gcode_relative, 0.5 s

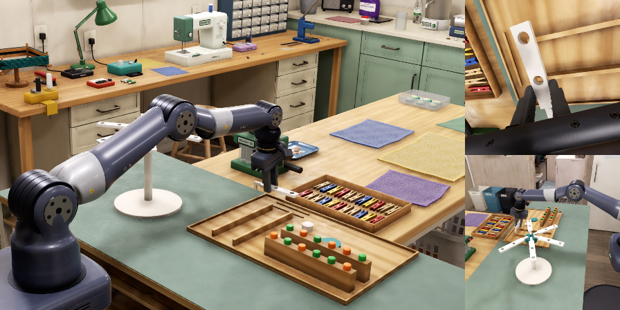R 783 -39 95, 19 2 -98, -98 -7 -19, 23. Base. Camera -689 -1161 869, 71 61 -35, 66 -75 4

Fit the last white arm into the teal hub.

G91 G1 X-33.6 Y25.5 Z127.7 A-0.4 B1.3 C21.9 S0.0
